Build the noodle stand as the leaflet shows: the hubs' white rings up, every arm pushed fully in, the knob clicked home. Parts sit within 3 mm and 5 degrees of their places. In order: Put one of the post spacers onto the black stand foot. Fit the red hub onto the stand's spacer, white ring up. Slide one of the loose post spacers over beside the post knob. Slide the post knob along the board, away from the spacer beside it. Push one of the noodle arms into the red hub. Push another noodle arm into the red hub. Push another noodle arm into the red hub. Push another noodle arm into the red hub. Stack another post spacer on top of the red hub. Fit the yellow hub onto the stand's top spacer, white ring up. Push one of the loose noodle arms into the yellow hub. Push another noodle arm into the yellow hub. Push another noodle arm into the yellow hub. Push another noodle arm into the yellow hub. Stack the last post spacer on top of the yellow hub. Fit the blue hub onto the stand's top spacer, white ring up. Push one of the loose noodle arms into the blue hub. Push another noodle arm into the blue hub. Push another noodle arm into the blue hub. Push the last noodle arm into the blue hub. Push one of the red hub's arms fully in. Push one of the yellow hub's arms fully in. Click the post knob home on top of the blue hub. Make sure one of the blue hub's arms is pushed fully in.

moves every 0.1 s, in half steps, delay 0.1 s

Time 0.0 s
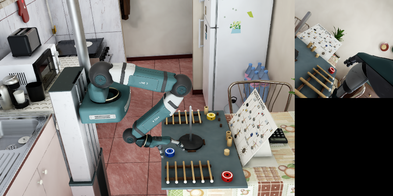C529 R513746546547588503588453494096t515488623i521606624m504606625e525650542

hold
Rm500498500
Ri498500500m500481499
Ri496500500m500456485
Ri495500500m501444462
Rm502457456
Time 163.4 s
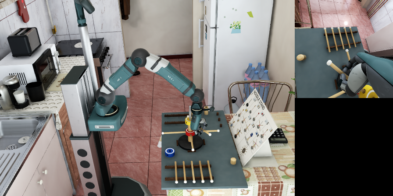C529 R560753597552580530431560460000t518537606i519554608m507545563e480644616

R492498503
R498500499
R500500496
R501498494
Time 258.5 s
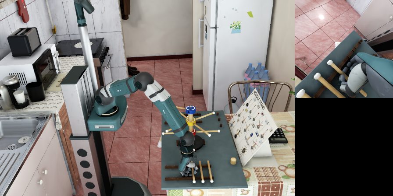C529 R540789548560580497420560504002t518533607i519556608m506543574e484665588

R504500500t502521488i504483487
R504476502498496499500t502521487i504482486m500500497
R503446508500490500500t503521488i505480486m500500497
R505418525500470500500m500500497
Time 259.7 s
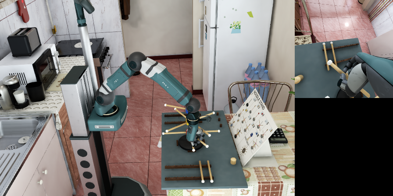C529 R554751575552579533435561455000t518537605i519554608m506543565e477644606

R574438583498468499500m500501499
R580448573501466503500
R578460563502466505500
R550482548502476505500
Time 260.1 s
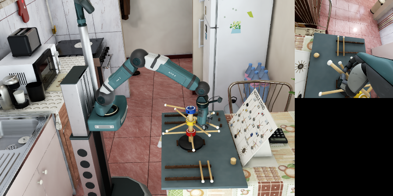C529 R569738593543579544448561441000t518537605i519555608m506544563e481645614

R511496535501486503500
R495500518500492500500
hold
R500502500
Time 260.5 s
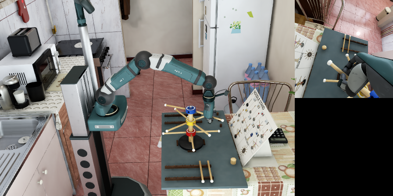C529 R574736601534580549454560434000t518537605i519555608m506544563e485648617

hold
hold
hold
hold
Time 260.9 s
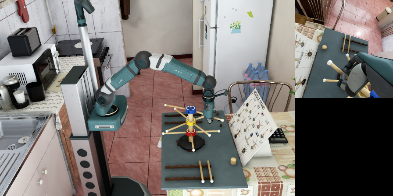C529 R574736601534580549454560434000t518537605i519555608m506544563e485648617

R495496504
R491494509
R487494511
R486498511
R490498506
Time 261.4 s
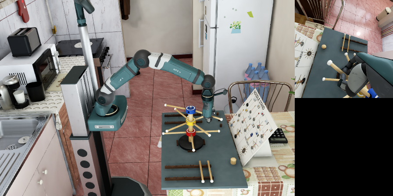C529 R573735603534580549455560434000t518537605i519555608m506544563e483647618

R495494502
R496492500
R495492504500498500500
R502494514500482500500
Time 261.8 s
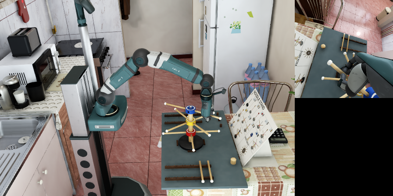C529 R572734603534580549455560434000t518537605i519555608m506544563e482645618

R508498524500470500500
R498500508499492502500
R482500486500526500500
R472498472500544500500
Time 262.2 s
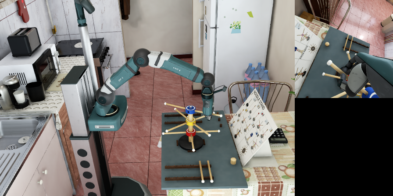C529 R572734606529580553462560430000t518537605i519555608m506544563e482646619

R473500477500542500500
R489500499499510502500
R508500520501476503500
R515500532499456502500
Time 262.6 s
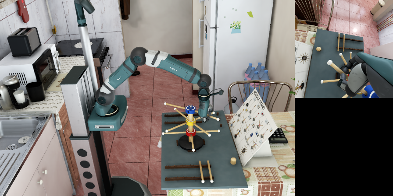C529 R569734601540580545448560440000t518537605i519555608m506544563e480643618

R511500531500458500500
R497498510500490500500
R482500486500526500500
R473500475500546500500
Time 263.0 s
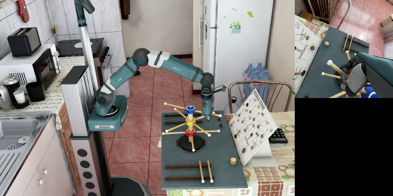C529 R571734606529580553462560430000t518537605i519555608m506544563e482645619

R473498479500542500500
R489498499500510500500t502519488i505480483m500501500
R508500520500474500500
R516500531499456502500
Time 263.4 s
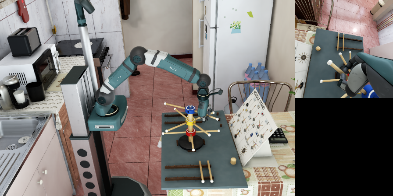C529 R568733602540580545448560440000t518537605i519555608m506545563e479642618

R512500529499458502500
R497500510500490500500
R484498487500526500500
R474498476500546500500
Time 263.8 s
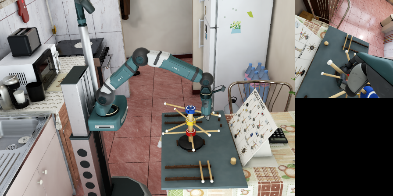C529 R571734607529580553462560430000t518537605i519555608m506545563e481644619

R473500477500542500500
R490500497500510500500
R507498517500474500500
R514500530499456502500
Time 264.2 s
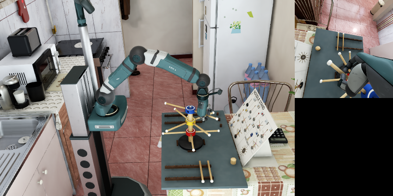C529 R568734602541580544446560441000t518537605i519555608m506545563e479642619

R512500529499458502500
R498500508500490500500
R484500487500526500500
R476498476500544500500
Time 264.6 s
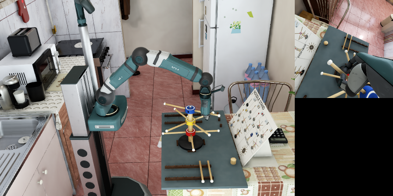C529 R570734607529580553462560430000t518537605i519555608m506545563e481644619

R477500479500542500500
R490500497500510500500
R507500517499474502500
R515500528501456503500
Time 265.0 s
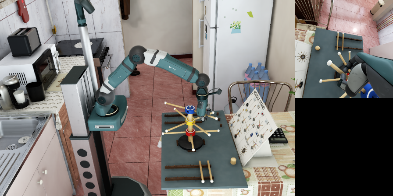C529 R567733603540580545448560440000t518537605i519555608m506545563e478642619

R511500526500460500500
R498498508500490500500
R486498488500524500500
R483498485500532500500
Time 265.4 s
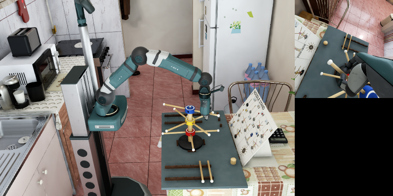C529 R569733607529580553462560430000t518537605i519555608m506545563e480643620

R487498491500522500500t502519489i505479482
R494498499500504500500
R500498504500492500500
R503498504
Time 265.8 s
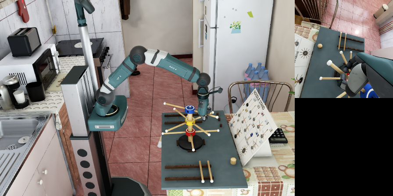C529 R568733605537580548452560436000t518537605i519554608m506545563e479642619

R504500500
R504500497
R505500496
hold
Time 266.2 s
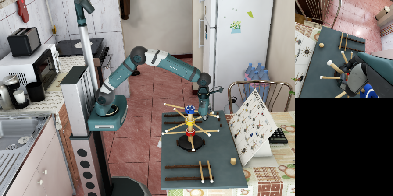C529 R569733605535580549454560435000t518537605i519555608m506545563e479643619

hold
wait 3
R499500502500498500500
R497498505
R498496504
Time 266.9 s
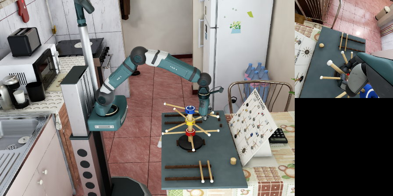C529 R569733605535580549454560435000t517537605i519554608m506545563e479643619

R501496498500498500500t502514493i504483487
Rt501505498i501494496
Rt500499500i500501500
Rt500497500i500503500
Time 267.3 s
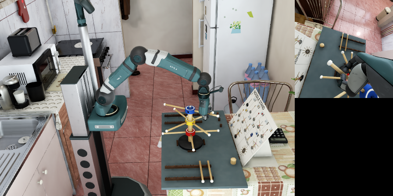C529 R569733605535580549455560434000t517537605i519555608m506545563e479643619

Rt500495500i500505500
Rt500491500i499511499m500499505
Rm500500506
Rt500497501i499505500m500500506
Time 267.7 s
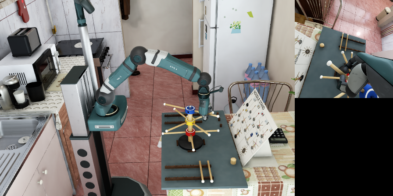C529 R569733605535580549455560434006t517531606i519561608m506545564e479643619

Rm500500506
Rm500499505
Rm500499504
hold
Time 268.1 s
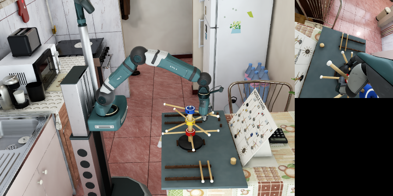C529 R569733605534580549455560434012t517528607i518566608m506544572e479643619

R499496497
R494484490500502500500
R487474482500504500500
R479480471501504503500
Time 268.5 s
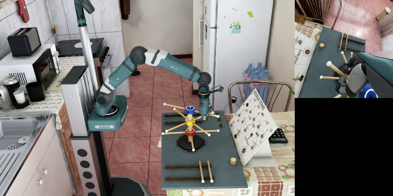C529 R568731604535580549455560434011t517528607i518566608m506544574e479642619

R477498461502508505500
R477530445502528505500t500503499i500497499
R475558431502550505500t500501500i500499500
R472574423500564504500t501504498i501496498m500500499
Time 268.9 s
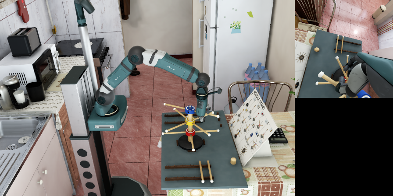C529 R564731596537580546447559440011t517529606i518565608m506544574e477641616

R471580420500570504500t500499500i500500501m500500501
R471582420499572506500t500503499i500497499m500500499
R474580419499570506500t501505498i501494498m500500497
R476580420499568506500t500500501i500501500m500500501
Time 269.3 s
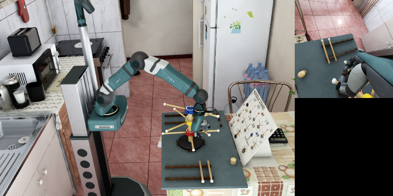C529 R559748578552582524422557473008t518530606i518563608m506544574e480647608

R476580420498564504500i500502501
R477582423497552501500m500500502
R477582423496538498500
R479580431496510491500
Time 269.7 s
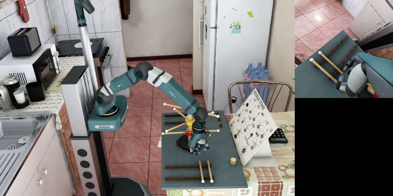C529 R554765560554584498416554509007t518531606i518563607m507543574e485657598

R482576443493484487500
R488562467494480490500
R494546486496488494500
R499526497
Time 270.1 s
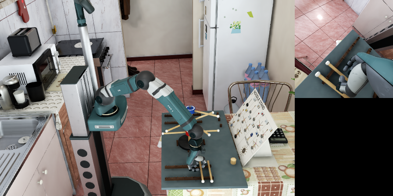C529 R550781548559581496420559506008t518531607i518563608m507544574e486665590

hold
hold
hold
hold
R502510501
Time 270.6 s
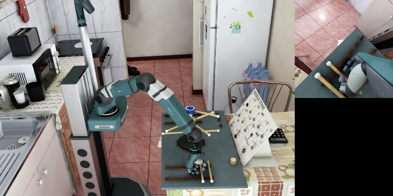C529 R550784547560580497420560504008t518531607i518563608m507544574e486667589

R506522501
R509526500
R507522499t500505500i500495500
R504514500
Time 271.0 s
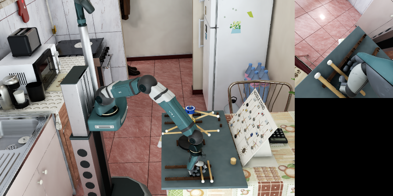C529 R552788548560580497420560504007t518531607i518563608m507544574e488670589

R504510500
Ri500496501
Rt500497500i500496501
Rt500496500i500496501
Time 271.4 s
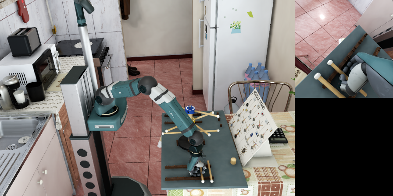C529 R552789547560580497420560504000t518535607i518557608m507543574e488671589

Rt501502498i501497498
Rt501513493i502490493m500500498
R504498500500498500500t503521488i504484487m500500497
R504476500500496500500t502521487i504482486m500500497
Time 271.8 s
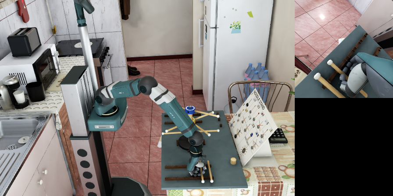C529 R552789547560580497420560504000t518536605i519555607m507544573e488672589

R507448504498490499500t503521488i505480486m500500497
R516418513499474497500t502520488m500500497
R528400524497456496500m500500497
R537390528497442496500i505480484m500500497
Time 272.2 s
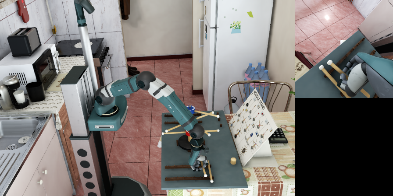C529 R555777550561579505421561493000t518537605i519554608m507544569e486666591

R541386530496436498500
R544384532496434498500m500500497
R546384533495434497500
R544386536495432497500m500500497
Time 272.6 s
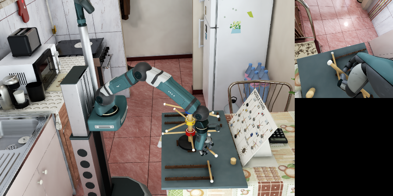C529 R563752557554579530434562457000t518537605i519554608m507544566e483656597

R541388546496430500500
R535400563496428503500
R528414582499426506500m500501499
R515436602502426510500
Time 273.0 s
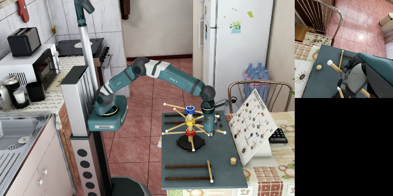C529 R570730569533580551465560428000t518537605i519554608m507544564e482651602

R504456615505430512500
R495474623506434514500
R487488626507438517500
R484496627507438517500
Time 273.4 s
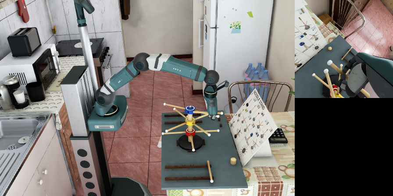C529 R569722595496579561498561421000t518537605i519554608m507545563e483649611

R485500625508440515500
R487504626509438514500
R489510627508438511500
R494522625506438501500
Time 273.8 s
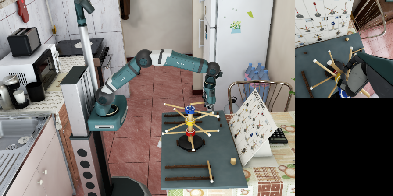C529 R564721622461574556526567430000t518537605i519554608m507545563e486649622

R499536621505440491500
R502548605505446482500
R504556583503456477500
R496548543502474479500
